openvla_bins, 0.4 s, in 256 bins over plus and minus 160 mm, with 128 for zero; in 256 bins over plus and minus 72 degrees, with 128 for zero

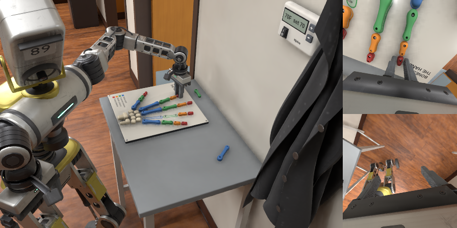R -283 222 697, -1 78 63, -37 58 -72, 110. L 36 -95 1523, -2 78 63, -56 -53 64, 21. Base. Camera 910, 1 -78 -63

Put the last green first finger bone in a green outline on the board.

128 128 128 128 128 128 255 128 116 119 128 128 128 49 128 128 128
